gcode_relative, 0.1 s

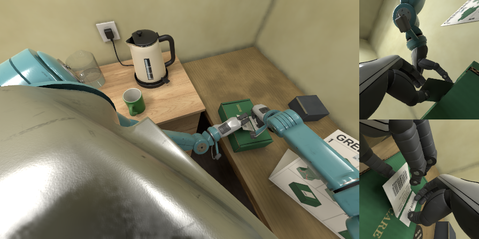R 559 26 93, 26 -17 -95, 63 78 4, 29, tips 15 25 124, 21 69 125, 4 70 125. L 495 69 121, 90 -17 -40, -36 23 -91, 18, tips 17 -28 124, 21 -61 125, 4 -61 125. Base. Head 45 60. Camera 82 47 657, 36 36 -86, 71 -71 0

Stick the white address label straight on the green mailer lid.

T1 G91 G1 X0.0 Y0.0 Z0.0 A0.0 B0.0 C0.0 S31.1
T1 M100 (thumb) 1.0 -0.1 1.2
T2 G91 G1 X0.8 Y1.2 Z0.1 A0.0 B0.0 C0.0 S18.5
